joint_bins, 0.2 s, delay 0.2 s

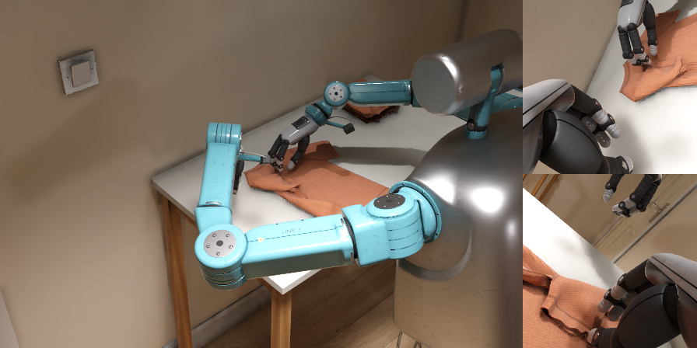R joints 89 20 -83 67 116 -43 -51, 617 23 41, 6 30 -95, 18 94 30, 21, tips 15 30 124, 21 65 126, 4 66 126. L joints 86 59 -62 107 81 -67 4, 562 234 122, 0 0 -100, -75 66 0, 23, tips 15 -28 124, 21 -66 125, 4 -66 125. Torso joints 180. Base. Camera -419 1008 1097, 60 -52 -60, -66 -75 0

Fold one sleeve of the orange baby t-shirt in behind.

137 121 120 123 121 120 140 79 128 128 128 128 128 128 128 128 128 128 128 128 128 128 128 128 61 128 128 128 128 128 128 128 128 128 128 128 128 128
